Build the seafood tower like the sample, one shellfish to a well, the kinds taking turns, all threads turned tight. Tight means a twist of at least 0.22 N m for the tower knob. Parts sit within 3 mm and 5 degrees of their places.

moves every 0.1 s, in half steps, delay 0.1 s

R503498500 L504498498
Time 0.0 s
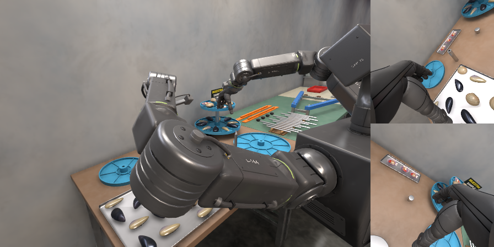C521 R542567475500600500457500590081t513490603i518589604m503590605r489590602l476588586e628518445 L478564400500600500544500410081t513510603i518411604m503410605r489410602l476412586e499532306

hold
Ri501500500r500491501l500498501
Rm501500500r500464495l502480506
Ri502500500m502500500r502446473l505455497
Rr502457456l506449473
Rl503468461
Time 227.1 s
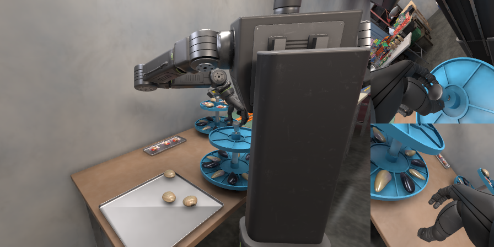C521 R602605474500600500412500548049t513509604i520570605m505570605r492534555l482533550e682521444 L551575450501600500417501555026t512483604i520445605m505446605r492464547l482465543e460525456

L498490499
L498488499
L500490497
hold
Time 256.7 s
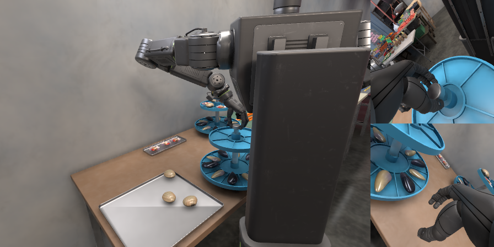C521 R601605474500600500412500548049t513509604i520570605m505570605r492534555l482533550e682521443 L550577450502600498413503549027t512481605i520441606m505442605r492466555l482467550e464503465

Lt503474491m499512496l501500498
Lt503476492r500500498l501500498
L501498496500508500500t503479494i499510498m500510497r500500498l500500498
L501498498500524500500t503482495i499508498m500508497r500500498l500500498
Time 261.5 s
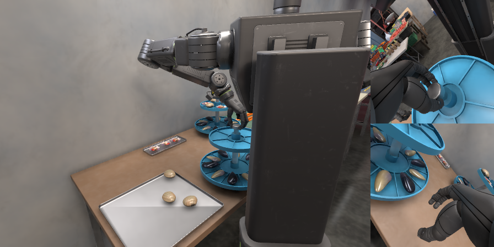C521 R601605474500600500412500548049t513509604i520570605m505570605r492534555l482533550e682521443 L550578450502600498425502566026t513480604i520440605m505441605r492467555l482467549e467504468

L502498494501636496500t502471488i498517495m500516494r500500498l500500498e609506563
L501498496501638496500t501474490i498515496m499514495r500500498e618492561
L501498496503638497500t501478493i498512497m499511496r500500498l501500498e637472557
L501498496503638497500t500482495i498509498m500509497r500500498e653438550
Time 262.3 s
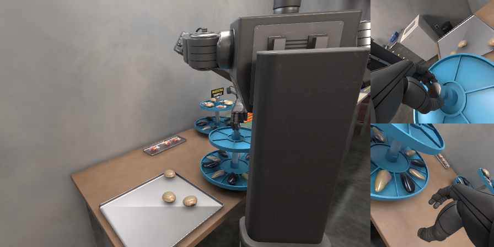C521 R602605474500600500412500548049t513509604i520570605m505570605r492534555l482533550e682522443 L551578450503600498555500583027t514480604i521440605m505442605r492467550l482466544e505495484

L498500499504638498500t499484496i499510498m500508497
L497500500504638498500t499483495m500509497r500499499e599480486
L499500502504638498500l500499499
L499500502505638497500e579482479
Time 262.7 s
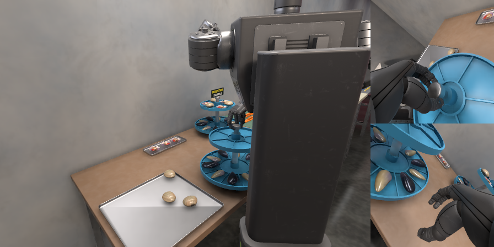C521 R602605473500600500412500548049t513509604i520570605m505570605r492534555l482533550e682521443 L550578450502600497597499525026t513480604i521440605m505441605r492466548l482466543e525487483

L500498500505624497500t500491498i499505499m500505499
L500498500503600497500t501500500i500499500m500501500r500500501l500501501
L500498500501568498500t502501500m500499500
Lt502501500i500498500m500499500
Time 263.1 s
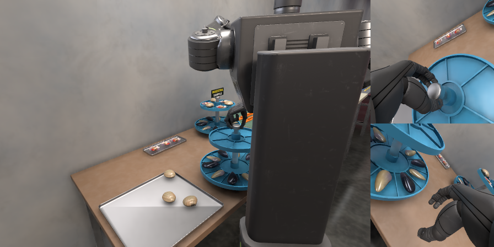C521 R602605473500600500412500548049t513509604i520570605m505570605r492534555l482533550e682521443 L550577450502600498591498459027t511480604i521440605m505441606r492465548l482465543e536484480

L500500500t501502500i500498500m500498500
Lt500503500i500497500m500498499
Lt500504500i500497500m500497499
Lm500497499
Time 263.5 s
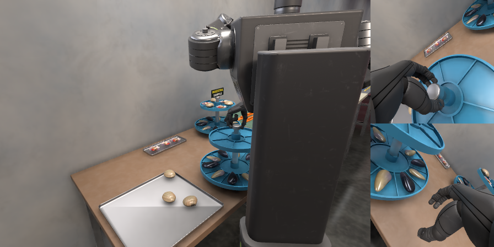C521 R602605474500600500412500548049t513509604i520570605m505570605r492534555l482533550e682521443 L551577450502600498583497444032t512482604i521437605m505438606r492465549l482466544e538483479

Lr500501501l500500501
L497500497500492500500m501500500r500501504l500500502
L497500497500478500500i499500500l500501502
L498500499500450500500r500501503l501502503
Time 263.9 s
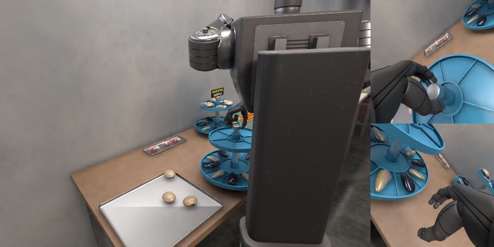C521 R602605474500600500412500548049t513509604i520570605m505570605r492534555l482533550e682521443 L551577450502600498584497446038t512485604i521435605m505435605r492466551l482466545e538483479

L498500499499416502500r500500502l501502503
L497500497499388502500
L497500497497372503500r500500502e430516520
L497500497497366503500l500500501e425508516
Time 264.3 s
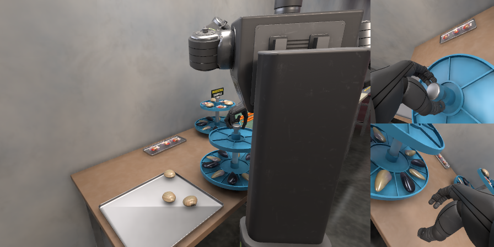C521 R602605474500600500412500548049t513509604i520570605m505570605r492534555l482533550e682521443 L551578450502600498599498486037t512485604i520435605m506436605r492467554l482468548e533486482

L498500499496364502500
L500500497496364502500r499499501e406510511
L500500497497364503500l500499501
L498500499497364503500e374530503
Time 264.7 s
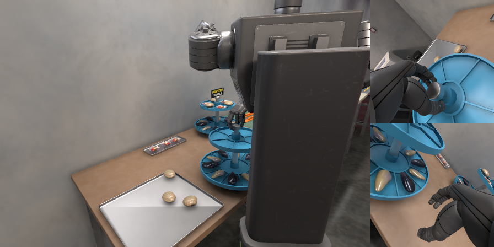C521 R602605474500600500412500548049t513509604i520570605m505570605r492534555l482533550e682521443 L551578450502600498583499556037t512485604i520435605m506436605r492466555l482468549e521488484

L497500497497364503500
L497500497496364502500
L497498497496364502500
L497498497497364503500e365526462
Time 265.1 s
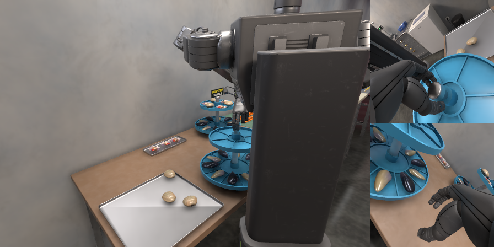C521 R602605474500600500412500548049t513509604i520570605m505570605r492534555l482533550e682521443 L551578450502600498524501597037t512485604i520435605m506436605r491466556l482467550e502492484

L498498499497364503500e360534450
L498500499497364503500e357546438
Re499500502 L498500499496364502500e363550427
L497498497497376500500t500495500i500505500m500504500e383544428
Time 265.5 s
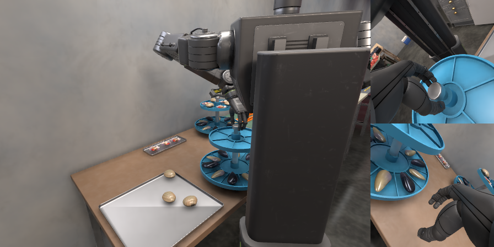C521 R602605474500600500412500548049t513509604i520570605m505570605r492534555l482533550e682522443 L551578450501600499453502588037t512485604i520435605m506436605r491466556l482467550e481496477

Re496494507 L498498496497400500500e414538435
Li500505500m500505500
L503498497498486499500t500499500i500504500m500504500
L501498498501534498500t502487497i499506498m499505498r500500499
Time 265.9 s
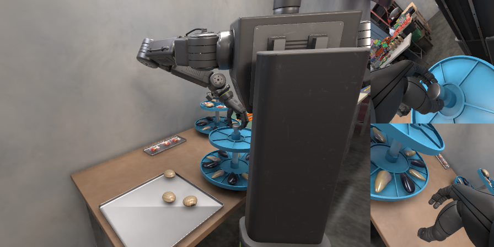C521 R601605474500600500412500548049t513509604i520570605m505570605r492534555l482533550e682521443 L550578450502600498416503554030t512482605i520440606m506440605r491466556l482467550e465503467

L501500498501580498500t503473491i498512496m499511496r500500497l500500498
L501498498501610498500t504464484i498517494m499515493l501500498
L503498497503628497500t503466485
L503498497501636496500i498519495m500516494r500500498l501499498e609504563
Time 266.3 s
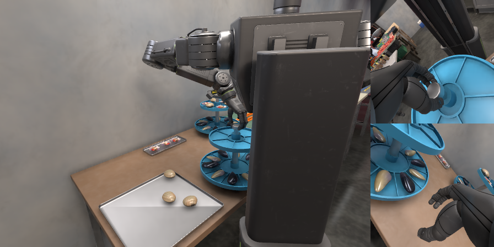C521 R602605474500600500412500548049t513509604i520570605m505570605r492534555l482533550e682521444 L550578450501600498443502582025t514479604i520441605m505441604r491466553l482467548e470504470

L503498497501638496500t502468486m500515494r500500498e623490562
L503498497501638498500t501472489i498517495m500514495r500500498l500500498e635470559
L503498497503638497500t500477492i499513496m499511496r500500498l500500498e653440550
L501498496504638498500t500482495i499510498m499508498r500500498e666418537
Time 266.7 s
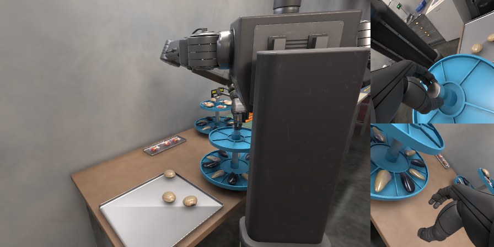C521 R602605474500600500412500548049t513509604i520570605m505570605r492534555l482533550e682521444 L550578450503600498512502599026t514479604i520441605m506441604r491466551l482467546e487504480

L500498497504638498500t499485496i499508498m500506498r500500498l500500498e666414522
L500498497504638498500t498488497i499507499m500505499r500499498l500499498e651430508
L500498497504638498500t498489498e650432491
L498498499504638498500t498488497i499508498r500499499
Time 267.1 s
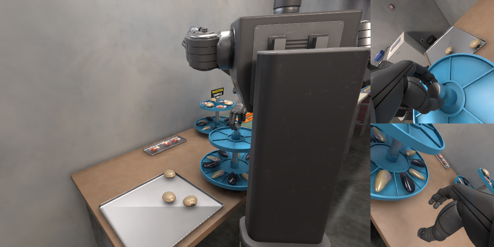C521 R602605474500600500412500548049t513509604i520570605m505570605r492534555l482533550e682521444 L551578450503600498575499566027t514480604i520440605m505441605r492466549l482466543e511492485

L498498499504638498500t498484495i499511497m500508497r500499499e599480486
L500498500504638498500l500499500
L500498500504638498500t499482494m500509497r500499499e578484481
L500498500504624498500t500491498i499505499m500504499
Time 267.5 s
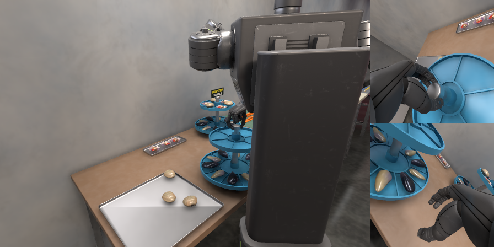C521 R602605474500600500412500548049t513509604i520570605m505570605r492534555l482533550e682521444 L550578450502600497600498498026t512480604i520441605m505441605r492465548l482465543e528487483

L501498498504602498500t501500500i500499500m500500501r500501500l500501500
Lt501501500m500499500
L500498500501516498500t499502500i500498500m500498500
L498500499500464500500t499502500i500498500m500499499
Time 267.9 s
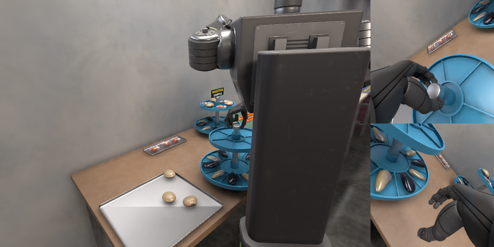C521 R602605473500600500412500548049t513509604i520570605m505570605r492534555l482533550e682521444 L551578450501600498586498449030t514481604i520439605m505438606r492465548l481466543e537484480

L498500499497416500500t499503500i500498500m500498499
L497500497497384500500t500503500i500498500m500497500
L497500497497366503500t500503500e428512519
L497500497497358503500m500499500r500500501l501500501e423508515
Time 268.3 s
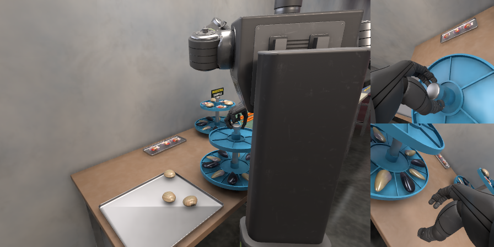C521 R602605474500600500412500548049t513509604i520570605m505570605r492534555l482533550e682521444 L551578450502600498599497488035t513484604i520436605m505436605r492465548l481466543e532486482

L498500499497356503500r500500503l501502502
L500498497497354503500t500501500r500501503l501501504
L498500499497356503500r500501505
L497500497496356502500m501500500l500500502
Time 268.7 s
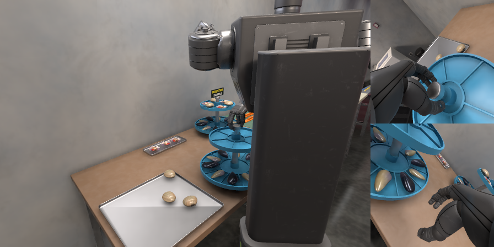C521 R602605474500600500412500548049t513509604i520570605m505570605r492534555l482533550e682521444 L551578450502600498579499561037t513485604i520436605m505435605r492466551l482467546e519488484

L496500499496356502500r500500503l500500501e368516488
L497500497496356502500r500500502l500500501e361524477
L498498499496356502500l500500501e356532465
L500498497496370502500r500500501l500500501e361536459
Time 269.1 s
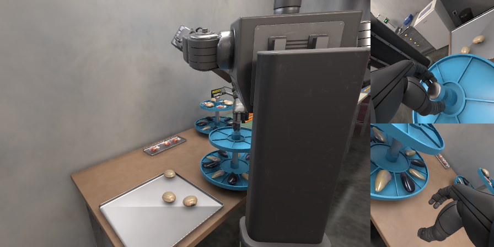C521 R602605474500600500412500548049t513509604i520570605m505570605r492534555l482533550e682521444 L551578450502600498513501599038t513486604i520436605m506435605r492467554l482467548e500491483

L498498499496396502500r500500501l500500501
L497498497497430500500l500500501
Ll500500501
L500498497500484500500
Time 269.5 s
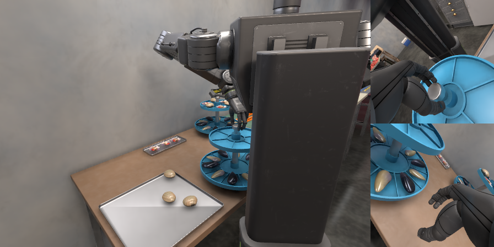C521 R601605474500600500412500548049t513509604i520570605m505570605r492534555l482533550e682521444 L550578450502600498460503591038t513486604i520436605m506435605r492467555l482467549e481496477

L501500498l501500501
hold
hold
hold
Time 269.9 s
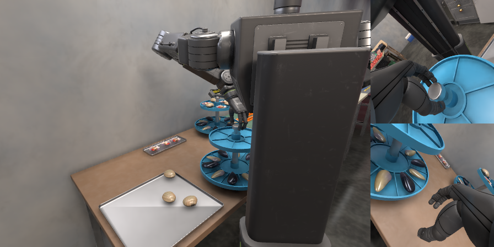C521 R602605474500600500412500548049t513509604i520570605m505570605r492534555l482533550e682521444 L551578450502600498456503590038t513486604i520436605m506435605r492467556l483467550e480496476

Lt500495500i500506500m500505500
Lt500490500i500510500m500511500
Lt500491499i499504500m500504500r500500499
Lt502479494i499509497m499508497r500500498l500500498
Lt503467487i498515495m499513494r500500497
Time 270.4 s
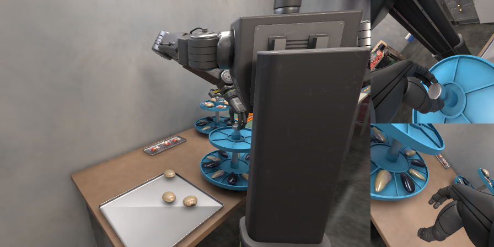C521 R602605474500600500412500548049t513509604i520570605m505570605r492534555l482533550e682521444 L551578450502600498456503590028t513481605i520440606m506441605r492467555l483467550e480496476

Lt504465484i498517494m499514493l500500498
Lt504464483i497519494m500516493r500500498l500500498
Li497520494r500500498
Lr500500498l501500498
Lr500500498
hold
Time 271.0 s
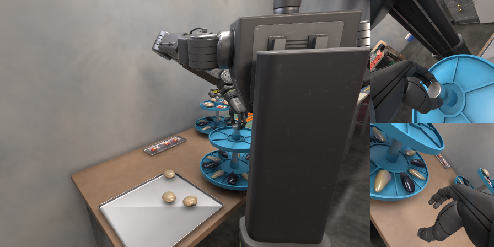C521 R602605474500600500412500548049t513509604i520570605m505570605r492534555l482533550e682521444 L550578450502600498456503590025t513479604i520440605m505442604r492467551l483467546e480496476

Lr500500498l500500498
hold
L499498494500514500500
L499498494500536500500
L499498494501558498500t504465484r499499499l500499499
L499498494501574498500e561504527
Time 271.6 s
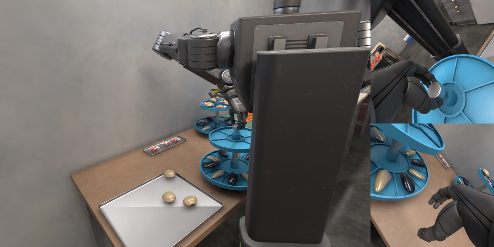C521 R602605474500600500412500548049t513509604i520570605m505570605r492534555l482533550e682521444 L551578450502600498461503592025t513479604i520440605m505442604r492467549l483467544e481496477

L499498494501580498500
L498498496501582498500
L498498496501582498500t501466485i498519494m499515494r500499499l500499500e569500523
L495498496501584498500
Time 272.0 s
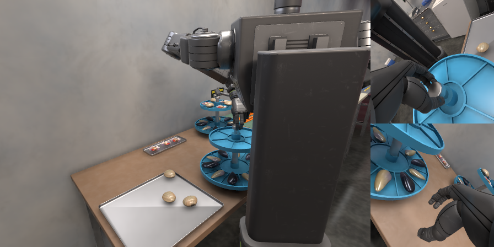C521 R602605474500600500412500548049t513509604i520570605m505570605r492534555l482533550e682521444 L551578450502600498499502600025t516479604i519440605m505443604r491466548l482466543e490497481

L495498496501574498500t498466485m500513494r500499499
L497500497501560498500t496467485r500499499e552494512
L496500499501544498500
L496500499500494500500t493468486m501512495r500499500
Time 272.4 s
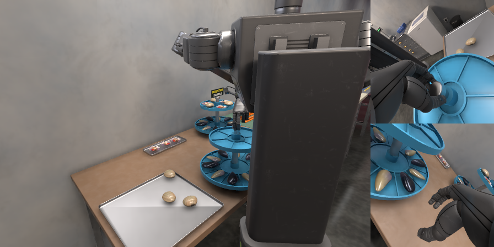C521 R602605474500600500412500548049t513509604i520570605m505570605r492534555l482533550e682521444 L551578450502600498538501592024t519479604i518440605m504444604r492465547l482465543e500497484

hold
Lt491468486
hold
hold
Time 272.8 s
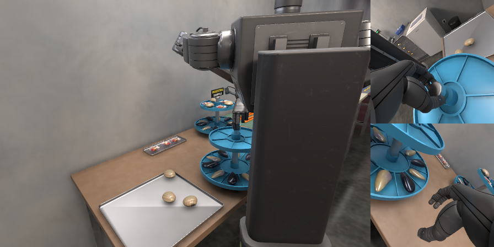C521 R602605474500600500412500548049t513509604i520570605m505570605r492534555l482533550e682521444 L551578450502600498536501593025t517479604i519440605m504443605r492464547l482465543e499497483

Lt498476491i500514496m500510496
Lt497491498i500505499m500504499
Lt500501500i500499500m500499500
Lt499501500i499499500
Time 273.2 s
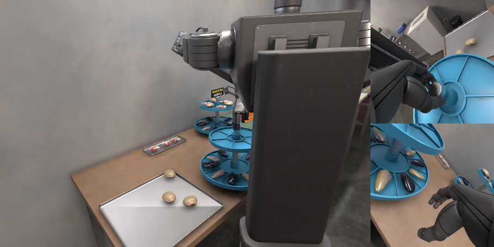C521 R602605474500600500412500548049t513509604i520570605m505570605r492534555l482533550e682521444 L551578450502600498535501594026t517480604i519439605m504443605r492464547l482465543e499497483

Lt499501500i499498500m500498500
Lt499502500i500498500m500498500
Lt499506500i500495500m500494500r500501501l500500501
Lt497508500i501494500m501491500r500501504l500501503
Lt497506500i501497500m501494500r500501503
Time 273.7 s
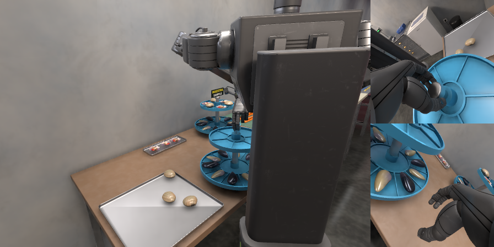C521 R602605474500600500412500548049t513509604i520570605m505570605r492534555l482533550e682521444 L551578450502600498536501593033t517483605i518436605m504439605r492464547l482465543e499497483

Lt497502500i501500500m501498500r500501506l501502503
Ll501501503
L500496497l501501503
L497490497r500500502
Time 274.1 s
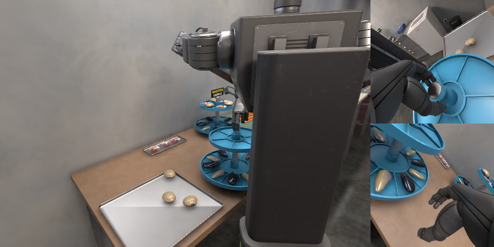C521 R602605474500600500412500548049t513509604i520570605m505570605r492534555l482533550e682521444 L551578450502600498536501593043t514488605i519433605m505433605r492466553l482467547e499497483

L493474496t499500500
L484458497500498500500l500500501
L457454496500494500500
L427462497500492500500t500503500i500497500m500497500e413468470
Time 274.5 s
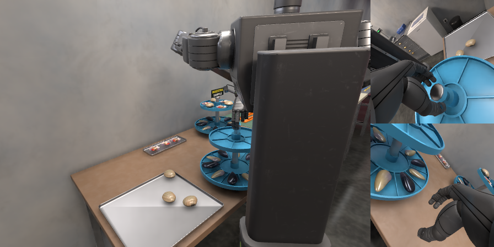C521 R602605474500600500412500548049t513509604i520570605m505570605r492534555l482533550e682521444 L550575450502600498535501593042t513488605i519433605m505433605r492466555l482467549e498495483

L394486496502488501500t500508500i500492500m500492500e388476457
L373514494502486501500e375492444
L363540494502484501500e371512433
L360558494502482501500e371522423
